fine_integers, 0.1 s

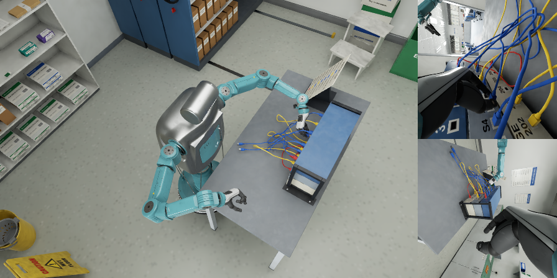R 515 -270 1190, 65 0 -76, 1 100 1, 14, tips 15 26 124, 15 68 126, 6 44 74. L 570 413 936, 64 -4 -77, 3 100 -3, 3, tips 16 -34 125, 16 -58 126, 7 -46 63. Base. Camera 734 -658 2526, -36 39 -85, 82 57 -9
51475,-27005,118976,130,24313,76,1426,1534,2639,12433,1543,6761,12573,646,4368,7418,56989,41330,93554,191,24428,-504,302,1626,-3387,12470,1564,-5821,12633,663,-4556,6258,0,0,0

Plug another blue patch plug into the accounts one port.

51475,-27007,118974,129,24313,76,1421,1563,2664,12429,1549,6739,12534,643,4376,7437,57023,41290,93539,182,24588,-523,0,1667,-4816,12029,1851,-4148,12045,660,-4559,6278,-2,-1,0
